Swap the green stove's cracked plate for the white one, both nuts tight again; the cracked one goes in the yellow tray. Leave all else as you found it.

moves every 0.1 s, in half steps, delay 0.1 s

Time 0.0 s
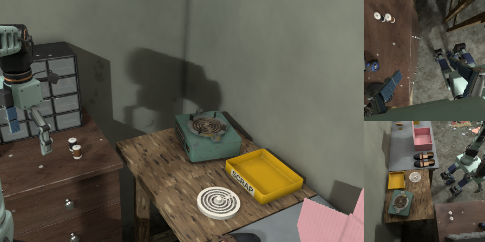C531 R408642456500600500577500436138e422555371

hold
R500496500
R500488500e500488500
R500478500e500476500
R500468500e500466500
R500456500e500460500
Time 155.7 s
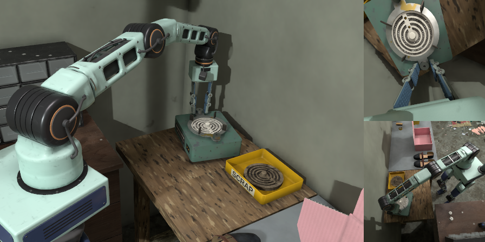C531 R527670563500600500408500460035e480582491

R500500500500382500500
R500498500502384499500
R500500500502384499500
R500500500500382500500
R500500500500382500500
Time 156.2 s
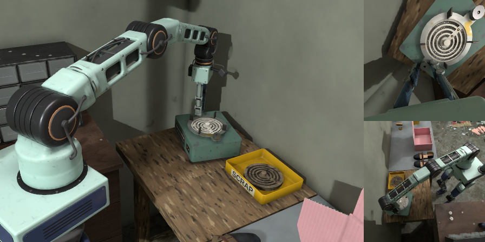C531 R528670563500600500495500400035e482582490

R500500500500382500500
R500500500500382500500
R500500500500384500500
R500500500500382500500
R498500501500382500500
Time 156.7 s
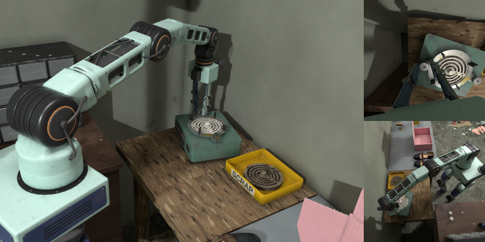C531 R528670563500600500588500452035e484582489

R500502500500382500500
R500500500500384500500
R500498500500382500500
R500500500500382500500
R500500500500384500500
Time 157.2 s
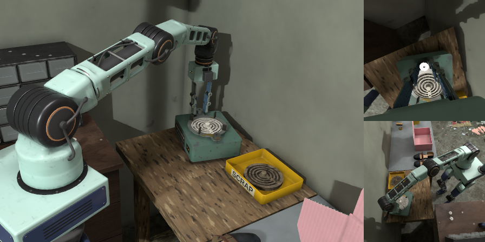C531 R528670563500600500582500558035e485583488

R500500500501382502500
R500500500501384502500
R500500500502380499500
R500500500502384499500
R500500500500408500500
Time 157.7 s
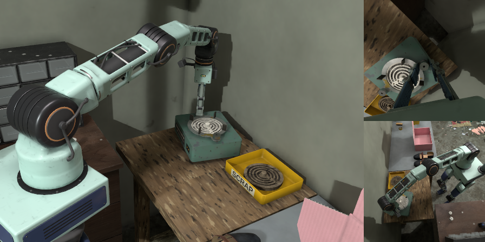C531 R527670563500600500484500599035e487583487

R500502500500436500485
R500500500500464500500
R500498500500490500500
R500500500500542500500
R500500503500590500500
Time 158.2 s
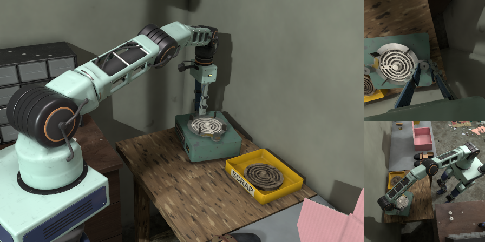C531 R528670563500600500459500591026e488584487

R500500503500612500500
R500500503500616500493
R500500503500616500504
R500500503500614500500
R500500503500616500500
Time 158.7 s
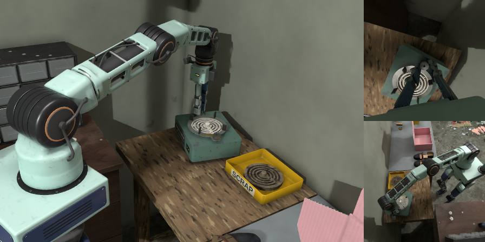C531 R528670563500600500558500581025e486583487

R500500503498616501500
R500500503498616501500
R500500503500618500500
R500500503500616500500e500498500
R500500503500616500500
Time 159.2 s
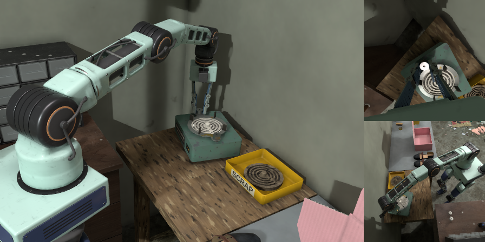C531 R527670563500600500597500475025e485582489

R501500502500616500500
R501502502500618500500
R501502502499614498500
R501502502499616498500
R501502502500614500500
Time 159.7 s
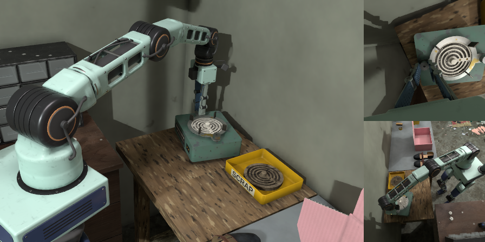C531 R527670563500600500523500403025e483581490

R501502502500616500500
R501502502498618501500
R501502502497616500500
R501502502499616498500
R501502502499614498500
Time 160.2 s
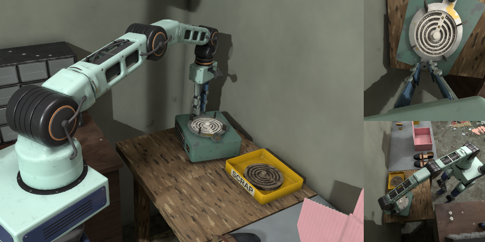C531 R527670563500600500431500428025e481582491

R501502502500614500500
R501500502500608500500
R501500502500568500500
hold
hold
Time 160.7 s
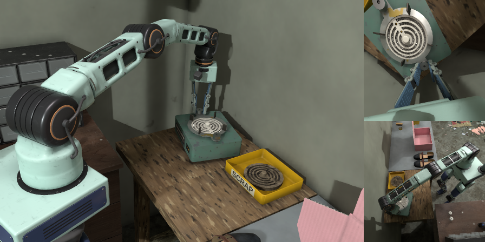C531 R527670563500600500400500503025e479582492

hold
R500500500500492500510
R500500500500478500500
R502500499500440500500
R502500499500402500500
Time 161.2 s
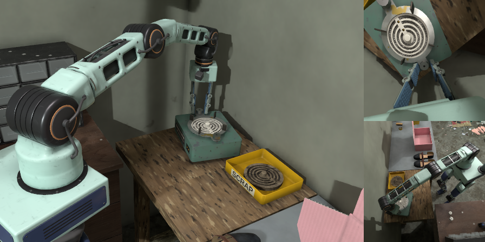C531 R528670563500600500402500481036e480582492

R500500500502386499500
R500500500502382499500
R500500500500382500500
R500502500500380500500
R500502500500382500500
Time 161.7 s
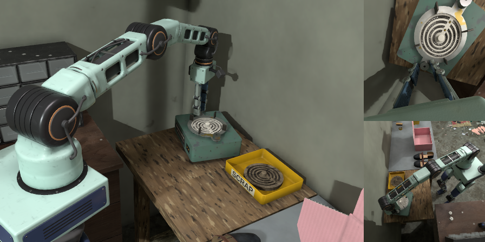C531 R528670563500600500473500404035e482582490

R500498500500382500500
R500500500500382500500
R500500500500382500500
R500500500500382500500
R500500500501384502500
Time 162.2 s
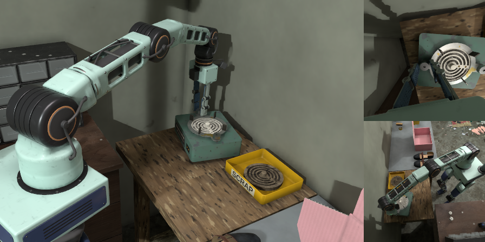C531 R528670563500600500575500434035e483582489

R500500500501384502500
R500500500502384499500
R500500500502380499500
R500498500500380500500
R500500500500382500500
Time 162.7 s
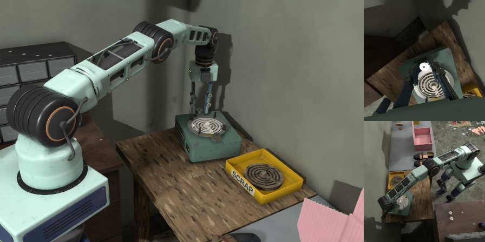C531 R528670563500600500592500538035e485583488

R500500500500382500500
R500500500500384500500
R500500500502382499500
R500502500502382499500
R500500500500386500500
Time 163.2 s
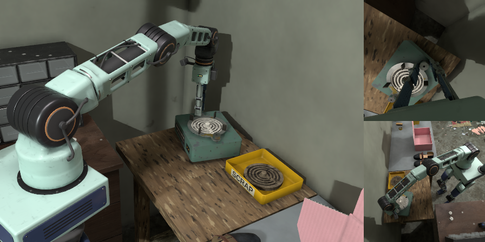C531 R528670563500600500506500600035e487583487

R498500501500408500500
R500500500500432500485
R500500500500462500500
R500502500500492500500
R500500500500544500500
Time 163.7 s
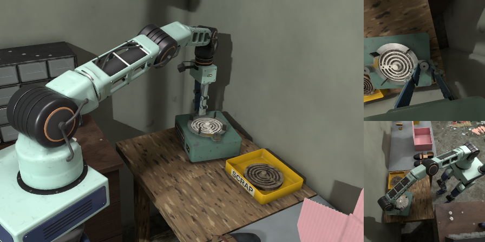C531 R528670563500600500455500589026e488584487

R500500500500590500500
R500500500500612500500
R500500500500618500493
R498500501500618500504
R498500501500616500500
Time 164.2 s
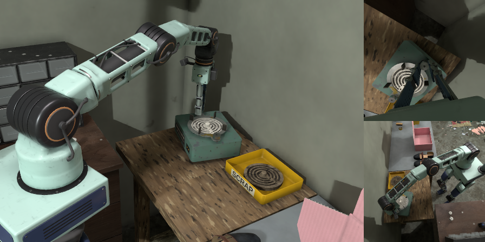C531 R528670563500600500549500587025e486582487

R500500503498616501500
R500500503498614501500
R501500502500614500500e501500502
R501500502500614500500
R501500502500616500500
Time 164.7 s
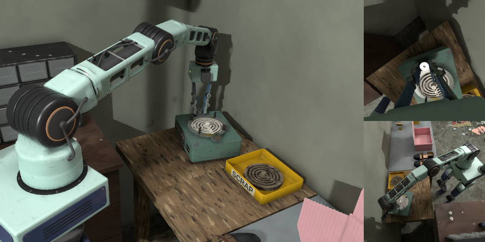C531 R527670563500600500600500497025e485583488

R501500502500616500500
R501500502500616500500
R501500502500616500500
R501500502500616500500
R501500502499616498500
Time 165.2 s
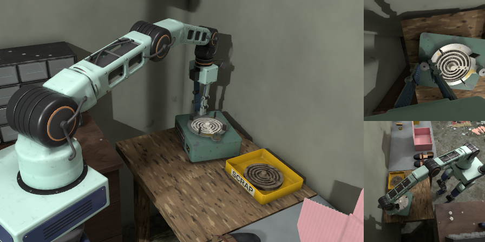C531 R527670563500600501543501410025e483581489

R501500502497616500500
R501500502498616501500
R501500502500616500500
R501500502499616498500
R501500502499614498500
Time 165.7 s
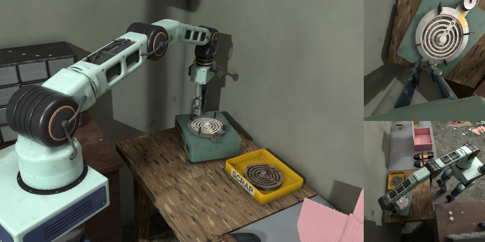C531 R527670563500600500449500414025e482582490

R501500502499616498500
R501500502500616500500
R500500500500610500500
R500500500500566500500
hold
